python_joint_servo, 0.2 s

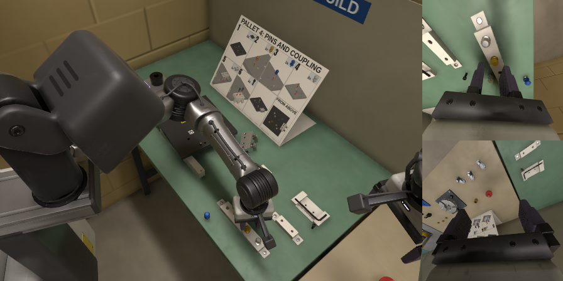R joints 107 12 -93 62 -75 98 -130, 624 -55 345, 0 0 -100, 0 100 0, 94. L joints 76 38 -91 112 76 -85 155, 456 138 65, 0 0 -100, -99 17 0, 31. Torso joints 376. Base. Camera 258 -191 847, 17 62 -77, 96 -27 0
right.servo_j([1.875, 0.214, -1.629, 1.084, -1.310, 1.715, -2.260])
right.gripper.move(0.094)
left.servo_j([1.321, 0.669, -1.596, 1.963, 1.321, -1.484, 2.706])
left.gripper.move(0.031)
torso.move(0.376)
base.move(0.000, 0.000, 0.000)

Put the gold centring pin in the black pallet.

right.servo_j([1.875, 0.215, -1.629, 1.085, -1.310, 1.715, -2.260])
left.servo_j([1.291, 0.656, -1.609, 1.953, 1.287, -1.465, 2.716])
